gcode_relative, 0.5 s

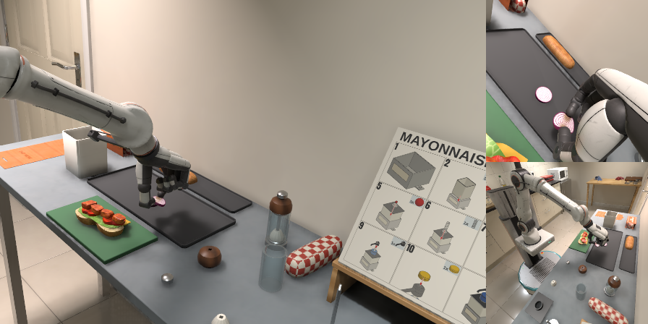R 638 212 56, 0 0 -100, 87 50 0, 12, tips 24 42 155, 25 89 157, 9 62 101, -14 58 89, -30 56 81. Base. Camera 176 -710 632, 57 72 -40, 80 -59 8

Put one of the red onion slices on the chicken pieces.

G91 G1 X-95.6 Y-2.0 Z15.7 A-0.1 B-0.1 C-7.2 S9.3
